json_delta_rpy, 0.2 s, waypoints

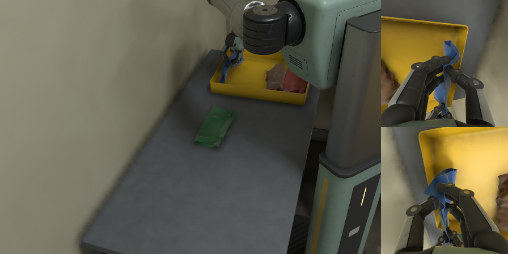R 726 -111 126, 19 17 -97, -71 -65 -26, 0, tips 0 -9 144, 23 -7 143, 0 8 148, -23 -2 144. L 624 1 122, 19 17 -97, 72 64 25, 1, tips 0 11 144, 23 2 143, 0 -7 148, -23 1 145. Base. Camera -732 843 998, 72 -33 -61, -47 -88 -7

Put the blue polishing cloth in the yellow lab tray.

{"right": {"position": {"x": 10.0, "y": 5.7, "z": -12.4}, "rotation": {"roll": 0.4, "pitch": -0.6, "yaw": -0.5}, "thumb": {"thumb_x": 0.0, "thumb_y": 11.6, "thumb_z": -5.9}, "index": {"index_x": 0.0, "index_y": -1.0, "index_z": -0.6}, "middle": {"middle_x": 0.0, "middle_y": -11.8, "middle_z": -4.8}, "ring": {"ring_x": 0.0, "ring_y": -3.4, "ring_z": -2.2}}, "left": {"position": {"x": 7.1, "y": 10.4, "z": -12.4}, "rotation": {"roll": 0.7, "pitch": -0.4, "yaw": 0.0}, "grip": 0.00, "thumb": {"thumb_x": 0.0, "thumb_y": -12.0, "thumb_z": -5.5}, "index": {"index_x": 0.0, "index_y": 0.4, "index_z": -0.1}, "middle": {"middle_x": 0.0, "middle_y": 11.6, "middle_z": -4.8}, "ring": {"ring_x": 0.0, "ring_y": 5.0, "ring_z": -2.3}}, "base": {"forward": -0.1, "left": -0.1, "turn_left": 0.0}}
